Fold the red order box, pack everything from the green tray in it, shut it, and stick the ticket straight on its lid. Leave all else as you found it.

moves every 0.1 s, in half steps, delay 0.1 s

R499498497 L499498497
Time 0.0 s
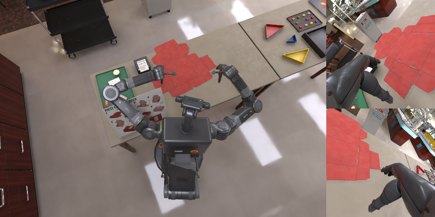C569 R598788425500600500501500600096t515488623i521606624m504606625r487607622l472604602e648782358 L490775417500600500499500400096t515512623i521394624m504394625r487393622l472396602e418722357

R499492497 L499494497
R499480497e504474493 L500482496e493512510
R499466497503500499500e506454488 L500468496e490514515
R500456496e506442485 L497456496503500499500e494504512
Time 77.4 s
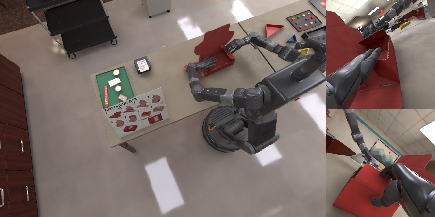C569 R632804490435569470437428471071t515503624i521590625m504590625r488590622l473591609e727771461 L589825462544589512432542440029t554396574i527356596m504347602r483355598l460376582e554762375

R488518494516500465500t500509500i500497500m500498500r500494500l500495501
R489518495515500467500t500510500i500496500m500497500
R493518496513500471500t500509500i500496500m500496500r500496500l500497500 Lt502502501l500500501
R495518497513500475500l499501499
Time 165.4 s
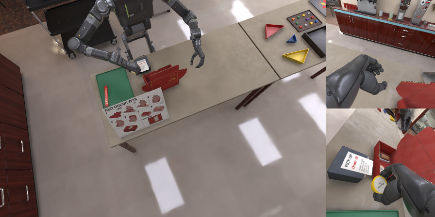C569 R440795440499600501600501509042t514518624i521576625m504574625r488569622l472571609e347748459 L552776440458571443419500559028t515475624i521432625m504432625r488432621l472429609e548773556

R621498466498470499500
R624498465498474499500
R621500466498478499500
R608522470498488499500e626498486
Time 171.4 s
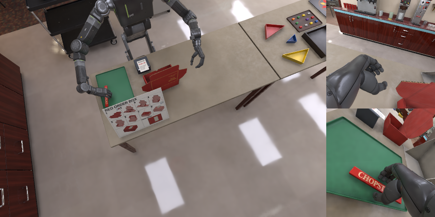C569 R370823402500600501599500516042t515518625i521575625m504575625r488576622l472578609e339751466 L552776440458571443419500559028t515475624i521432625m504432625r488432621l472429609e548773556

Rt500504500i500497500m500498500r500497500l500497500
Rt500509500i500492500m500492500r500491500l500491500
Rt500513500i500488500m500488500r500487500l500487500
Rt500511500i500488500m500489500r500489500l500489500
Rt500507498i500497499m500499499r500495499l500495500
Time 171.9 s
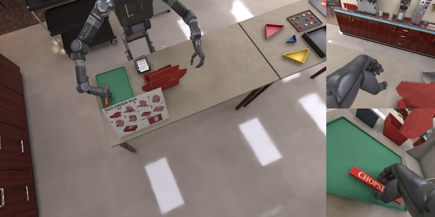C569 R370823402499600500599500517025t515526625i521566626m504566625r487566622l472568609e339751466 L552776440458571443419500559028t515475624i521432625m504432625r488432621l472429609e548773556

Rt501513496i500496498m500500499r500497499l500498500
R501498503t501519494i500494498m500499499r500497499
R501486503t501517495i499492498m501497499r500498499
R499472502i499491498m501496499r500497499e488482501
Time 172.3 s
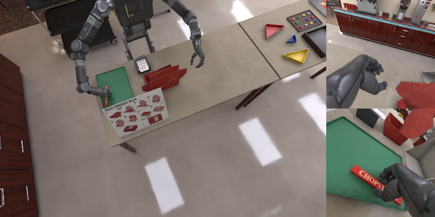C569 R370823402499600501599501517021t516530624i521566625m504566625r487564622l472564609e338751466 L552776440458571443419500559028t515475624i521432625m504432625r488432621l472429609e548773556

R500452500t500514496i499489497l500499500
R501438503i500489497m500495499
R501430503r501497499
R499430502
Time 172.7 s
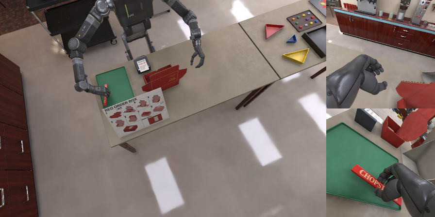C569 R370813402499600500599501517021t516530624i521566625m504565625r487564622l472563609e334745467 L552776440458571443419500559028t515475624i521432625m504432625r488432621l472429609e548772556

R499452502
R501482503
hold
hold
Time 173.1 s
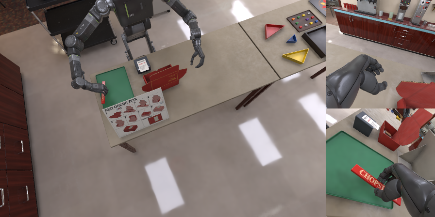C569 R370805402499600500599501517021t516530624i521566625m504565625r488564621l472563609e332743467 L552776440458571443419500559028t515475624i521432625m504432625r488432621l472429609e548773556

R520458508500502500500
R546424515500508500500
R579440525500530500500
R608478535500552500500e468480526
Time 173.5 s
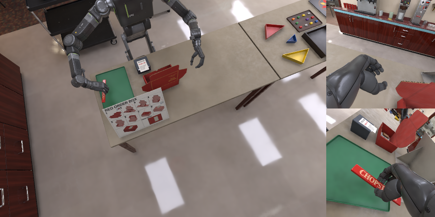C569 R377796403499600500599501511021t516530624i521566625m504565625r488564621l472563609e328739470 L552776440458571443419500559028t515475624i521432625m504432625r488432621l472429609e548772556

R621496540500560500500e477484519
R619498539498560499500t499515496m500496498r500499500
R615500539498558499500
R610496536499556497500
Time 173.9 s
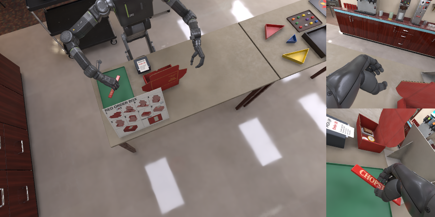C569 R401795411498600501595502469021t516530624i521566625m504565625r488564621l472563609e326738471 L552776440458571443419500559028t515475624i521432625m504432625r488432621l472429609e548773556

R612498535499554497500e536538478
R614498536499556497500e556568475
R614498536498560499500e580578467
R619498536500562500500
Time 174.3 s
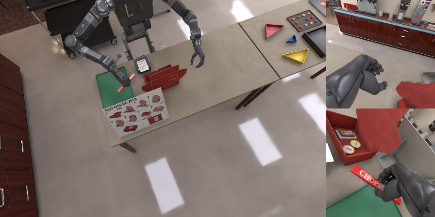C569 R425795419500600501575501434021t515529624i521565625m504565625r488564622l472563609e338750466 L552776440458571443419500559028t515475624i521432625m504432625r488432621l472429609e548772556

R623496536498558499500
R627496538498546499500
R626498540499530502500
R627500541499514502500e639526479
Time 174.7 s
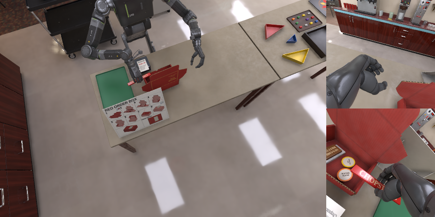C569 R452795426501600501546500411021t515529624i521565625m504565625r488564622l472563609e366762458 L552776440458571443419500559028t515475624i521432625m504432625r488432621l472429609e548772556

R627498541e633514487
R627500541500500500500e630508497
R610518536e610510509
R574556527e570520522
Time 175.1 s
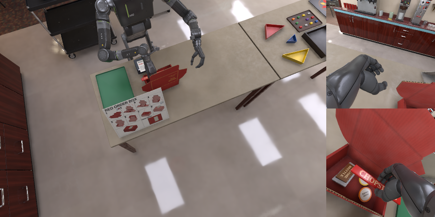C569 R479796435500600501542501409021t515529624i521565625m504565625r488564622l472563609e393765458 L552776441458571443419500559028t515475624i521432625m504432625r488432621l472429609e548773556

R536582514e529530526
R511580505e506530523
R497564501e496524516
R496546500
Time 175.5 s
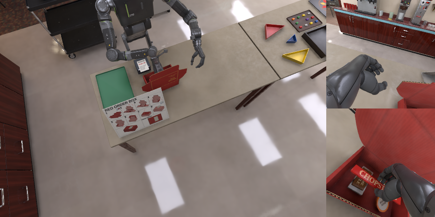C569 R487811437500600501542501409021t515529624i521565625m504565625r488564622l472563609e397770462 L552776441458571443419500559028t515475624i521432625m504432625r488432621l472429609e548772556

R496530500t500509498i500495499m500497499
R497512501t500502500i500499500m500499500r500499500
R497502501t500499500i500501500m500501500r500501500l500501500
Rt500499500i500502500m500502500r500502500l500502500
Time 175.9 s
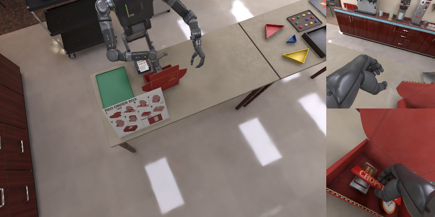C569 R487817437500600501543501410023t515528625i521566625m504566625r488564622l472563609e396772463 L552776441458571443419500559028t515475624i521432625m504432625r488432621l472429609e548772556

Rt500499500i500502500m500503500r500503500l500503500
Rt500498500i500503500m500503500r500503500l500503500
Rt500494500i500505500m500505500r500507500l500508500
Ri500503500m500503500l500508500
